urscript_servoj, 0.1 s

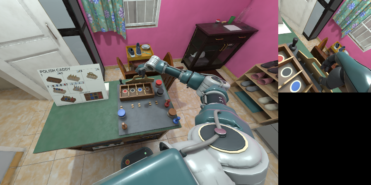R joints 50 54 -59 91 49 -52 31, 627 -258 151, 4 1 -100, 99 12 4, 19, tips 15 29 125, 24 64 126, 6 64 125, -10 40 66, -22 39 60. Torso joints 840. Base. Head -22 55. Camera 121 -32 701, 53 -21 -82, -38 -93 0
servoj([0.8803, 0.9465, -1.0300, 1.5884, 0.8465, -0.9139, 0.5478])
rq_move(204)
set_thumb([0.015, 0.029, 0.125])
set_index([0.024, 0.064, 0.126])
set_middle([0.006, 0.064, 0.125])
set_ring([-0.010, 0.040, 0.066])
set_little([-0.022, 0.039, 0.060])
set_torso([0.840])
set_base([0.000, 0.000, 0.0000])
set_head([-0.3852, 0.9597])

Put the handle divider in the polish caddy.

servoj([0.8847, 0.8899, -1.0145, 1.5605, 0.7135, -0.9968, 0.7299])
rq_move(203)
set_thumb([0.015, 0.029, 0.124])
set_little([-0.021, 0.039, 0.060])
set_head([-0.3829, 0.9603])
